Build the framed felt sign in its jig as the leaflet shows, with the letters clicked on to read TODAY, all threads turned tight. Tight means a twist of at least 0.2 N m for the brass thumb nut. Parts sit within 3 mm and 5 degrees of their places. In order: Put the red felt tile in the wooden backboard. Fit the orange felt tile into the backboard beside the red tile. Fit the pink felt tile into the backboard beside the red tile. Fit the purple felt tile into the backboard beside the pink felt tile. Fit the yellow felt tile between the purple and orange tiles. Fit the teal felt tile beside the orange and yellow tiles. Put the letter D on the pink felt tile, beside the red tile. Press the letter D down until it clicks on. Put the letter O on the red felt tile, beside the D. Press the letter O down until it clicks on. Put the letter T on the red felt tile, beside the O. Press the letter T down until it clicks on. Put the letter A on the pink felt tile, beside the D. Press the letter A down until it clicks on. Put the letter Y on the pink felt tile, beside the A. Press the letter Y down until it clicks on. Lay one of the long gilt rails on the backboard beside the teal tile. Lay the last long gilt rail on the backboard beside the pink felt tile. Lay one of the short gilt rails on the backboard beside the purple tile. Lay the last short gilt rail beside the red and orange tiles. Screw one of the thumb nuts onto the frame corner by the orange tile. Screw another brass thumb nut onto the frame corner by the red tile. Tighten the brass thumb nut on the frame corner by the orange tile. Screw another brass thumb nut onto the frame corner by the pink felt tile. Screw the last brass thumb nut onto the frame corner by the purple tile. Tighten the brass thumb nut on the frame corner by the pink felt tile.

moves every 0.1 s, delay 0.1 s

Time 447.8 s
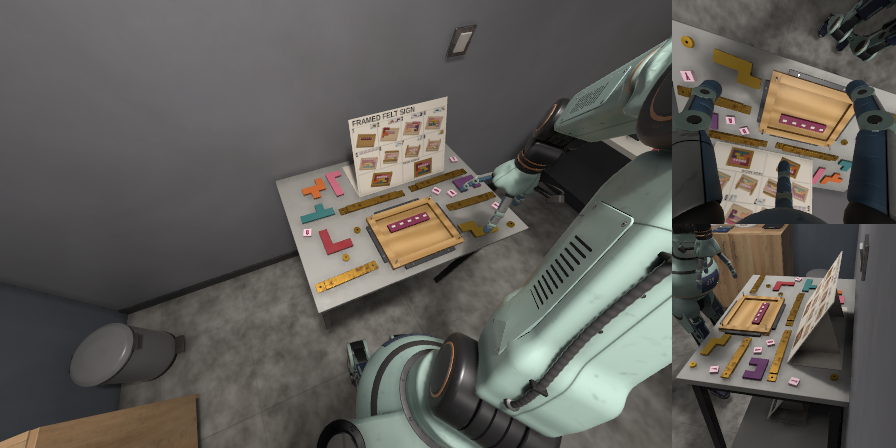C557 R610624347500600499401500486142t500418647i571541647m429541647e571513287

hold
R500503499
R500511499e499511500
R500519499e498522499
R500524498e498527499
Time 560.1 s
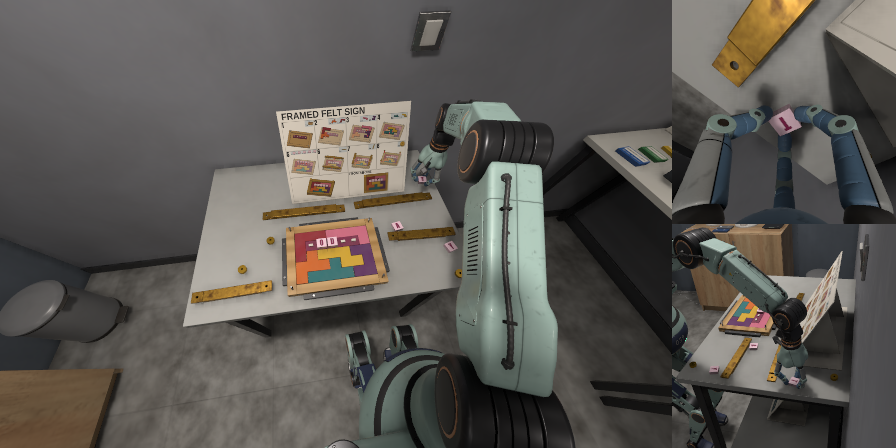C557 R586658404500600500457500590031t500476648i519511648m479513648e569560326

R500491500m508494496
R499480499t500505498i496499498m505495497
R493469495500499500500
R484464489
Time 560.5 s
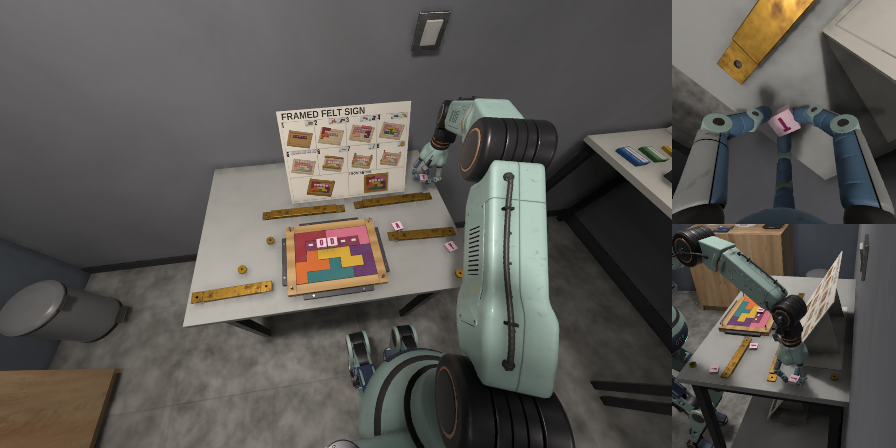C557 R586654404500600500457500590030t500476646i518510645m480512646e569558325

R468474478499499500500
R455488469499498500500
R451496466499497500500
R449499465499497500500t500506498i495497498m507494497
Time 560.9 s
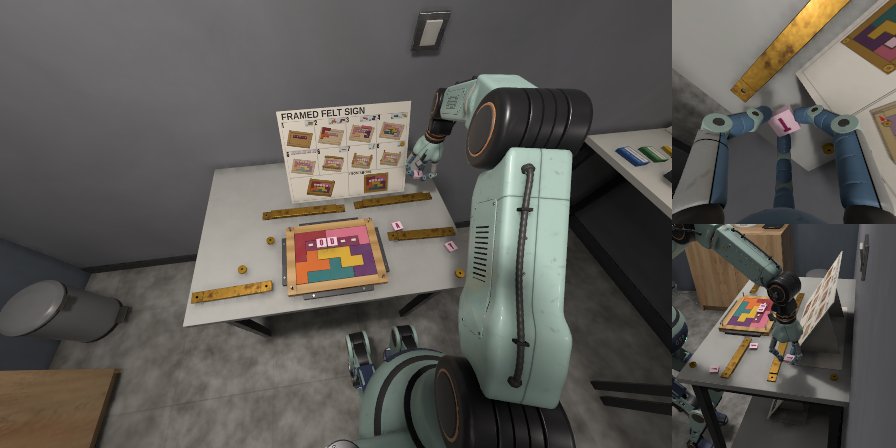C557 R573643395500600500455500589031t500476646i518511645m479512646e562543317

R450500465499497500500t500507497i494496497m508493496
R450500465500497501500i493496497m509493496
R450500465500497501500
R450500465499497501500i494497498m509492496
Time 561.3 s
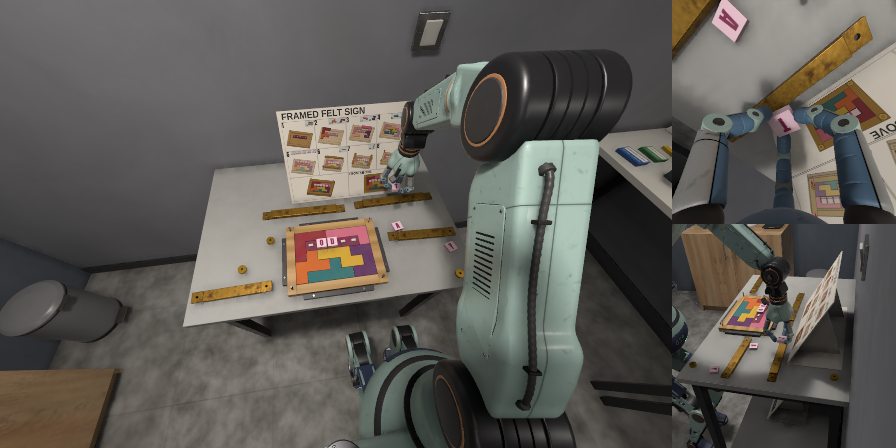C557 R551643380500600501451500587030t500476646i518510645m479512646e552530308

R449500465499497500500t500506498i496498499m507493497
R449500465499497500500i495497498m508493496
R450500465499497501500m507493497
R450500465499497501500t500507498m508493496
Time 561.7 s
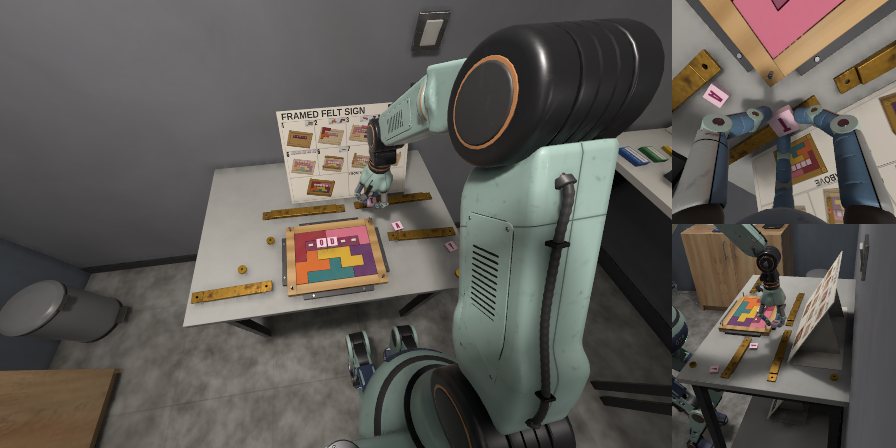C557 R526643362501600500446500584030t500476646i518510645m479512646e541522298

R450500466499497501500t500508497i494497498m509492496
R450500466499497501500
R450500466500497501500
R450501465500497501500
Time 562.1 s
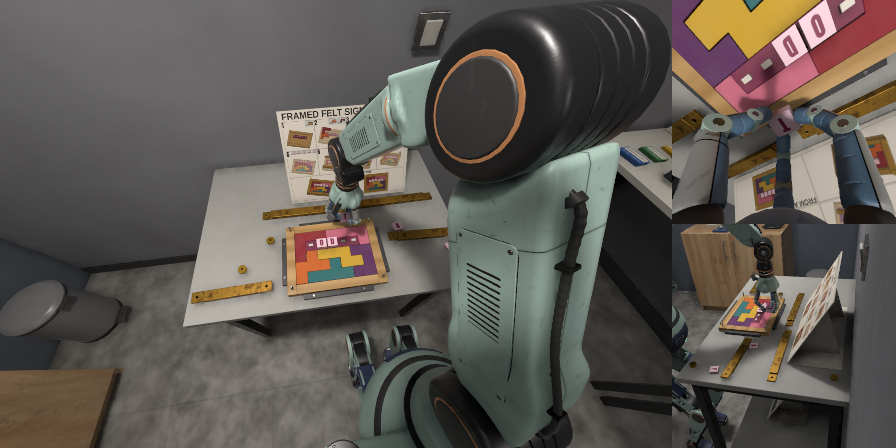C557 R507643349500600500443500582030t500476646i518510645m479511646e535520293

R453504467499497501500
R458507471499497500500
R470511479
R483513488
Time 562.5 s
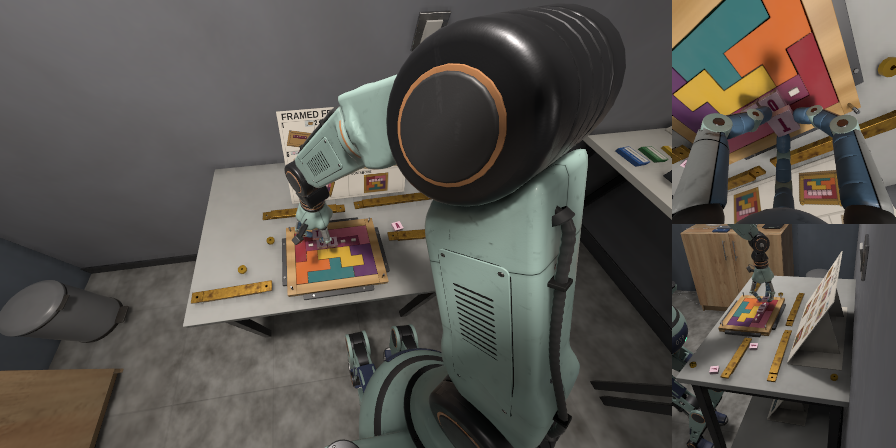C557 R486645334501600500439500579030t500476646i518510645m479511646e526520289

R493511495
R498507499
R500504501
hold
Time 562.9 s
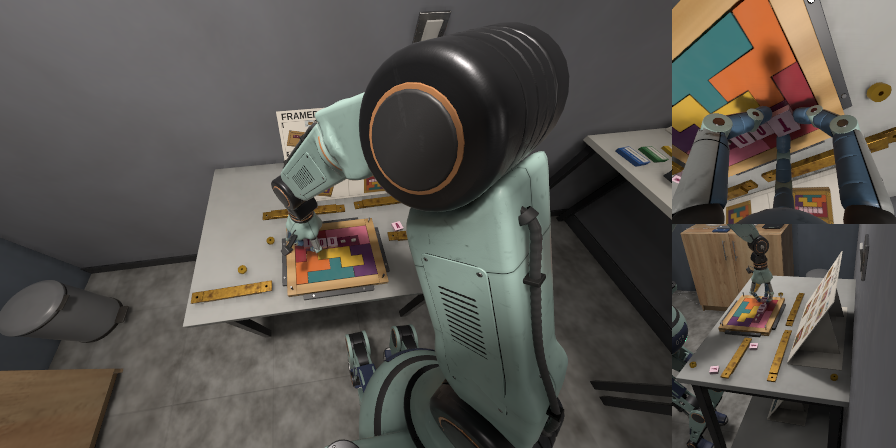C557 R481649331501600500439500579030t500476646i518510645m479511646e522522290

R500501500500500501500
hold
hold
Ri496496498m509492495
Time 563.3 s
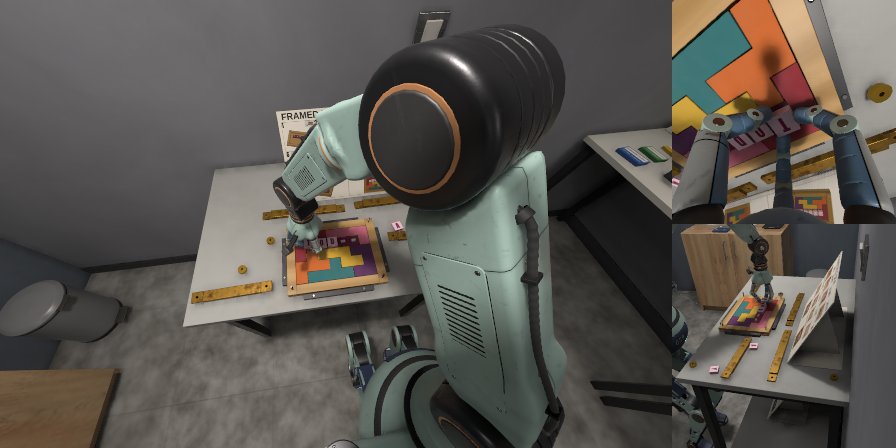C557 R481650331500600500439500579030t500476646i518510645m479511646e522522290

R501500500500499500500
R503502501500498500500
R504504502500497500500
R503505502
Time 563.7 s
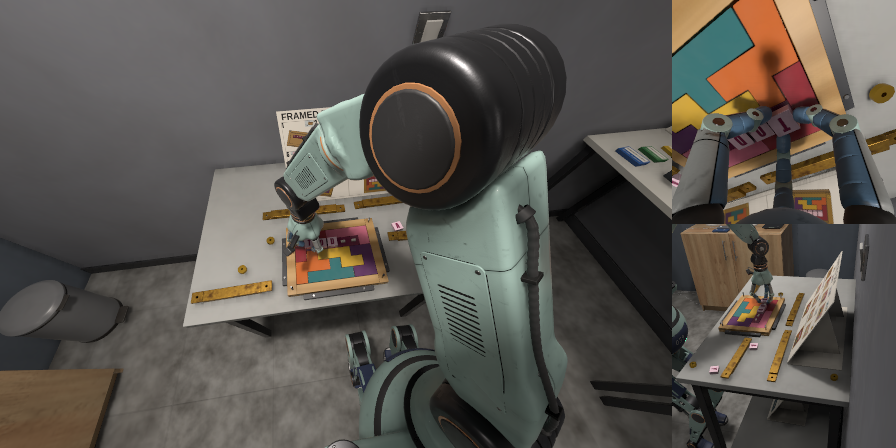C557 R482651332500600500437500578030t500476646i518510645m479511646e523522291

R502505501
R501505500
R500505499
hold
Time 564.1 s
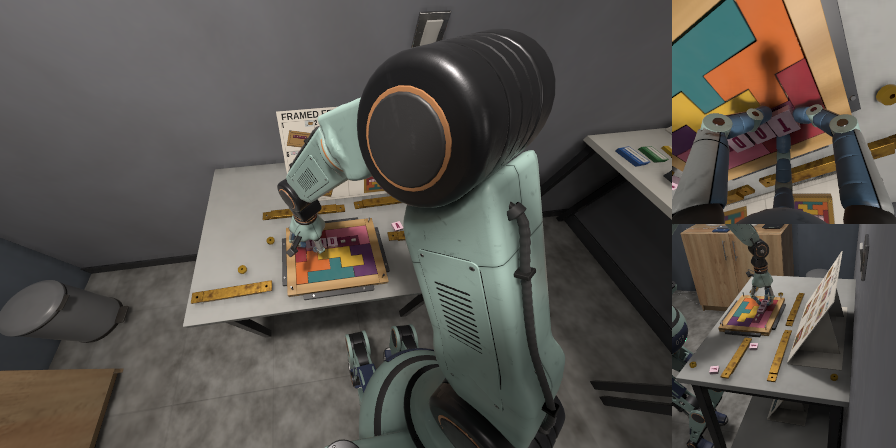C557 R483652332499600500436500577030t500476646i518509645m479511646e522523292

R500502500
Ri495498499
hold
Rt500506498i497498499m506493497
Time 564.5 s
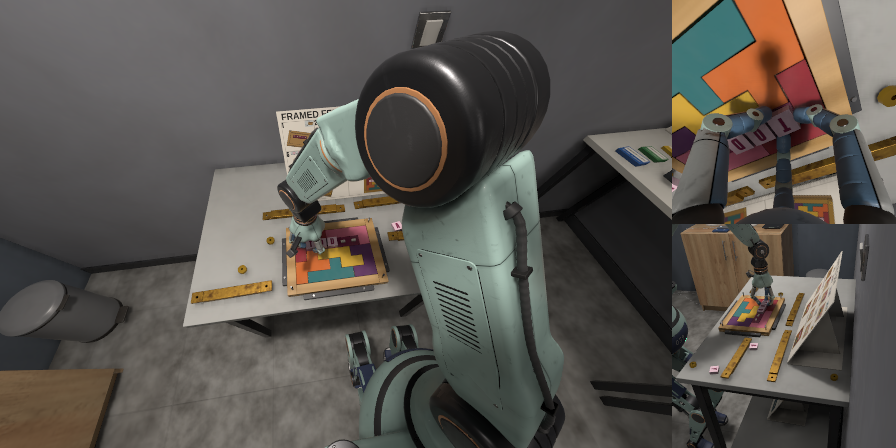C557 R483653332500600500436500577030t500476646i518510646m480511646e522524292

Rt500502499i499499499m502498499
R500500500t500499500i501500499m499500500
Rt500497500i503501500m497501500
Rt500495500i504502500m496502500
Rt500494500i507504500m495503500
Ri506504501
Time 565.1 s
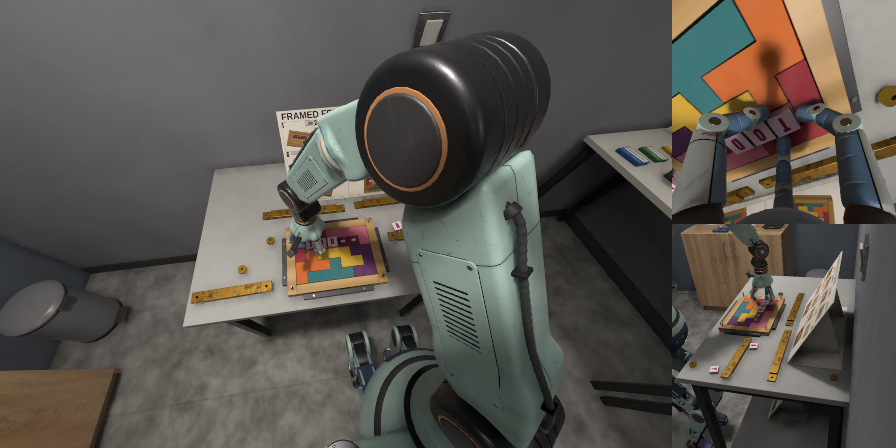C557 R483653332500600500436500577038t500471646i522512646m476513646e522524292

Rt500498501m498502501
hold
R500497500i501501500
R500494500
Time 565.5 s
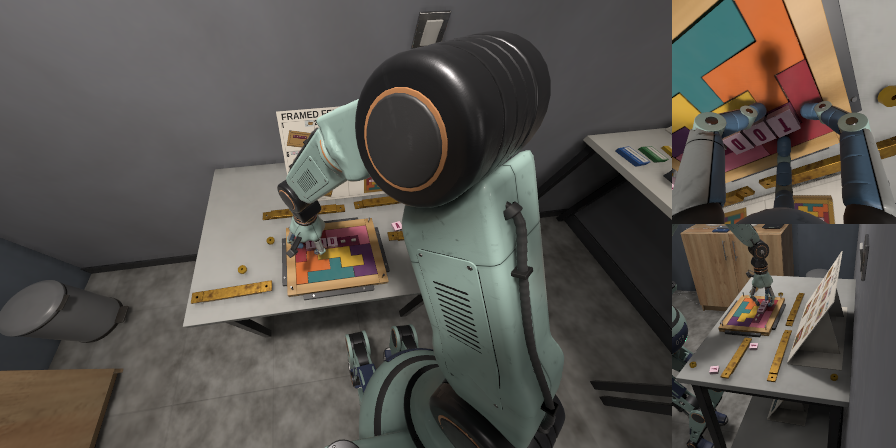C557 R483653332500600500436500577047t500468647i527515647m473516647e522524292

R500491500
R502490500
R509494501
R517498503
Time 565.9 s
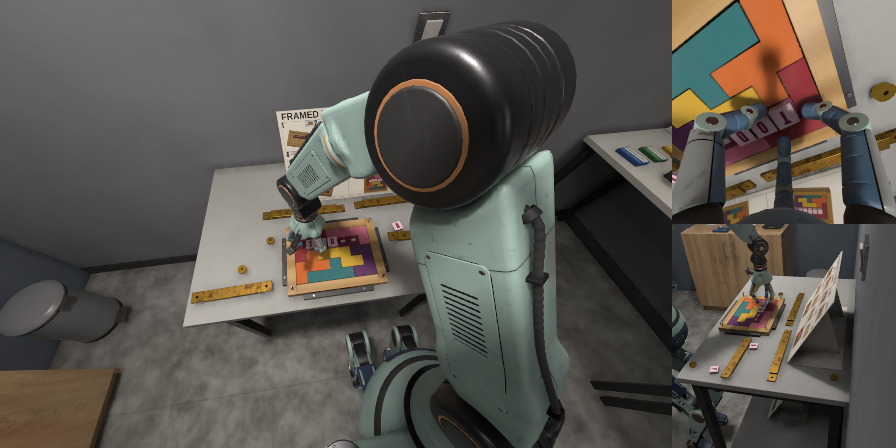C557 R485649332500600500436500577047t500468647i527515646m473516647e524521290

R518500504
R515501503
R508505501500500499500
R502508500
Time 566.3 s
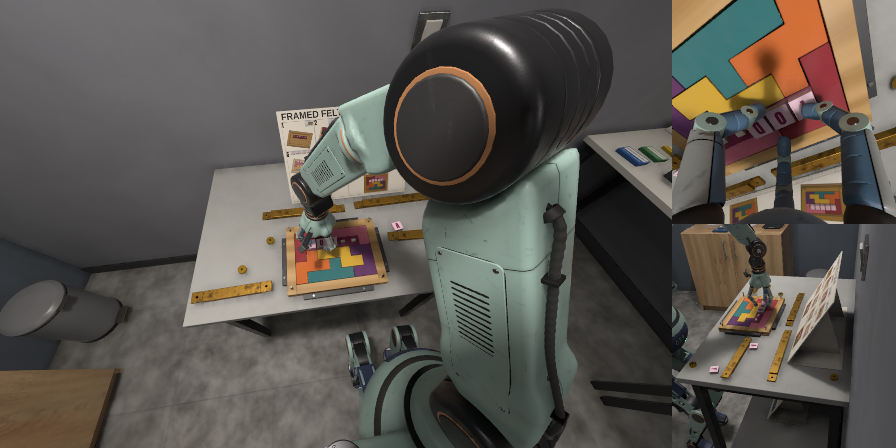C557 R491650333500600500436500577047t500468647i527515646m473516647e527521290

R500509500
R501509500
R501503500i501502503
R501496500i501502503
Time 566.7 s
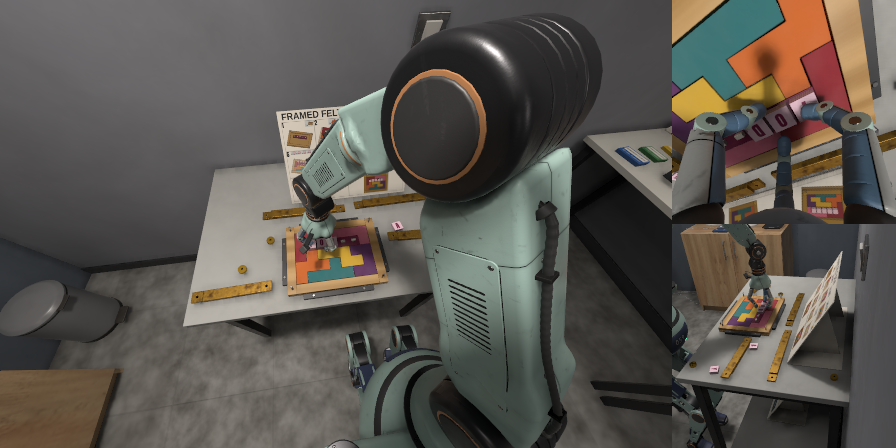C557 R490651333499600500436499577047t500468647i527515645m473516647e527521291

R500496500i501501503
Ri500500501
Ri500499500
R500499500
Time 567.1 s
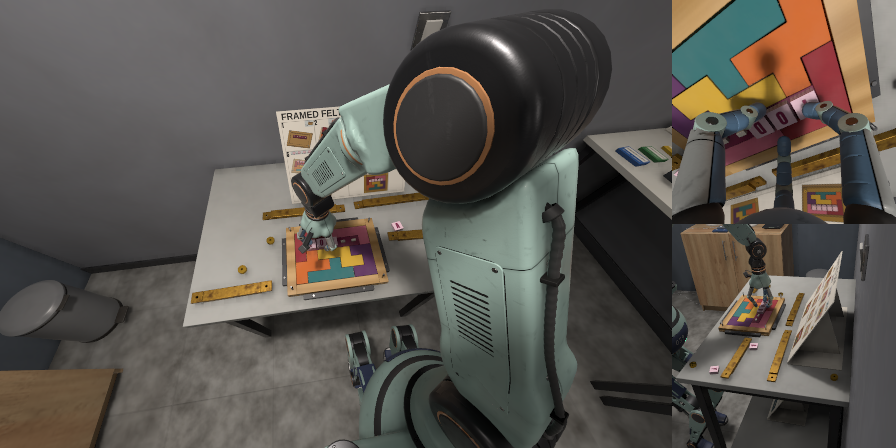C557 R490650333500600500436500577048t500468647i528516648m473516647e527520290

R501498500t500505500i496497499m504498500
R503491501t500504499i493497498m505497499
R509483504501500501500t500504500i496498500m503498500
R523481509502500502500t500504499i495497499m504497499
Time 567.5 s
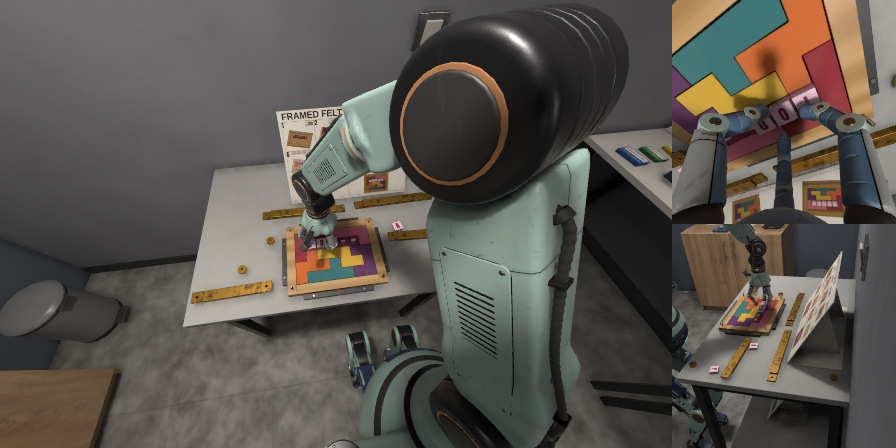C557 R492647333500600500436500577039t500472646i523514646m477514646e528519289

R538484514503500503500t500501500i501500500m500500501
R548490519505501503500m499500500
R553495521506501503500
R554498521505501504500
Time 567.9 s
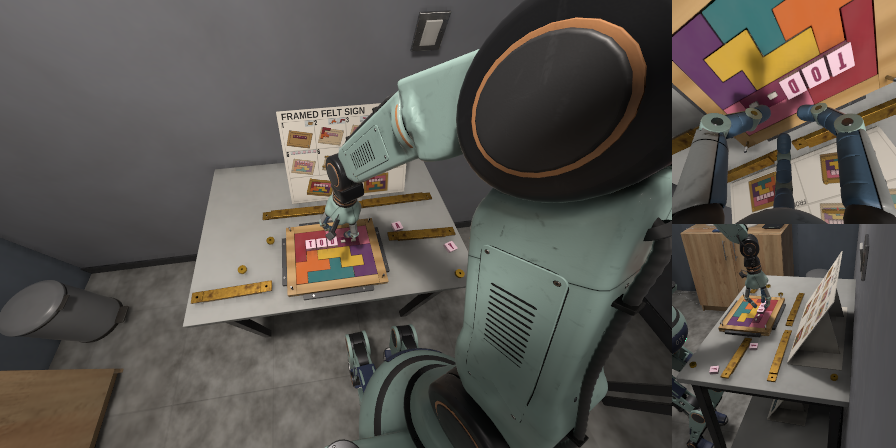C557 R509641341495600506437492577037t500474646i523513646m477513647e537514285

R554500521505501504500
R555501521506501503500
R553502520506501503500
R551505519505501503500
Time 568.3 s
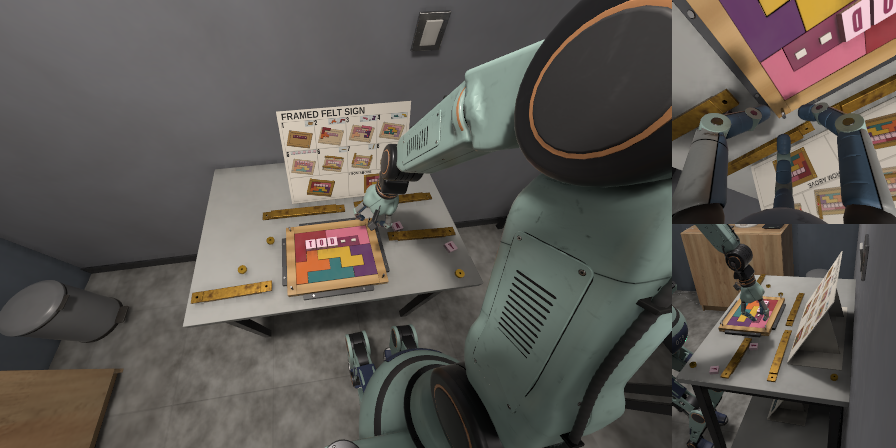C557 R535641351487598515439480577038t500474646i524513646m477513646e549513285

R544508517504501502500
R530512512503500501500
R515515506
R506510502
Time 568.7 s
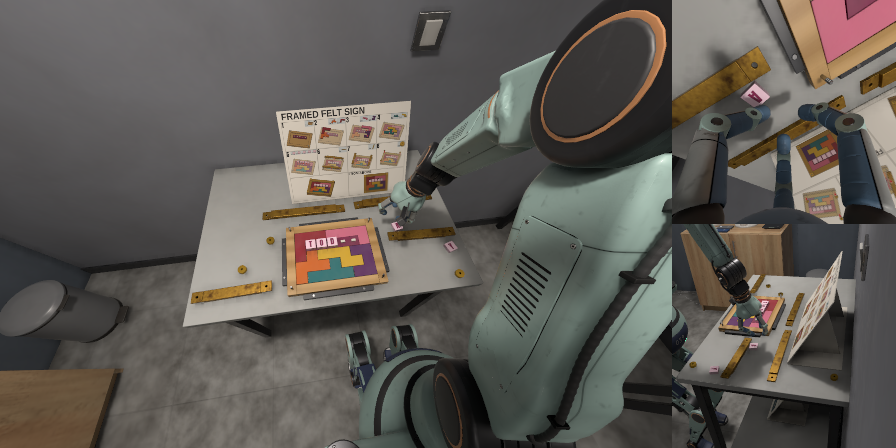C557 R548645356484597519440476576038t500474646i524513646m476513646e553515290

hold
hold
hold
hold
hold
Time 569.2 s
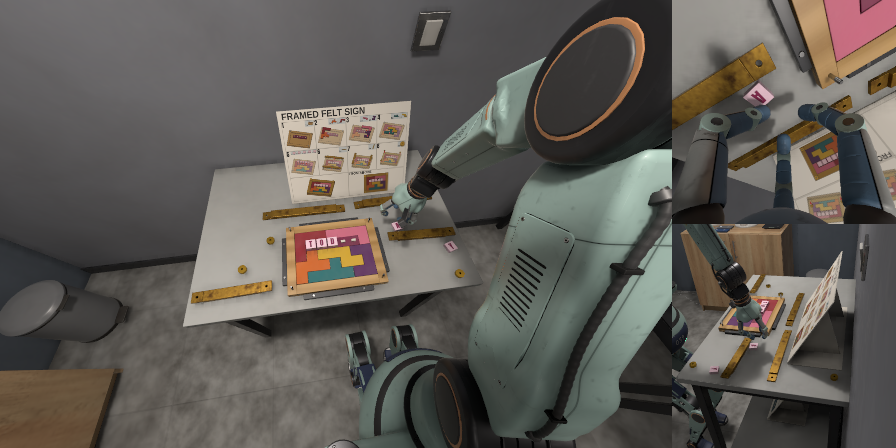C557 R549647356485597519440476576038t500474646i524513646m476513646e554517292

R502506500
R503512500
R502514501
R500513501
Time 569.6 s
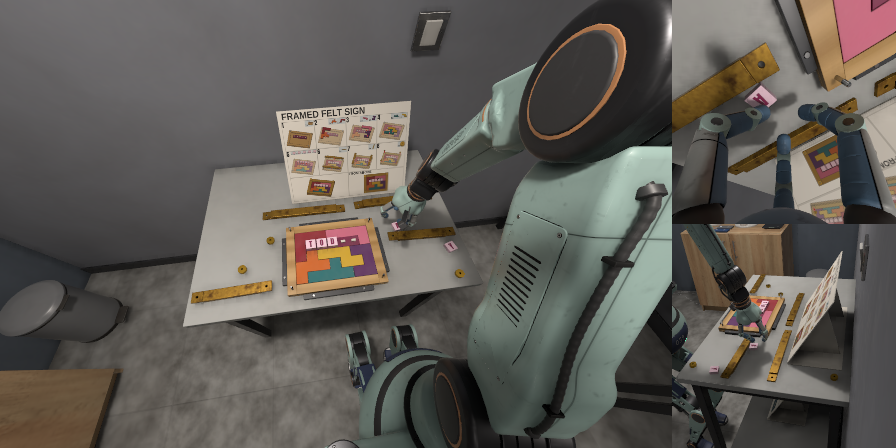C557 R550650356485597519440476576038t500474646i524513646m476513646e554518293

R499509501
R499506501
R500503501
hold
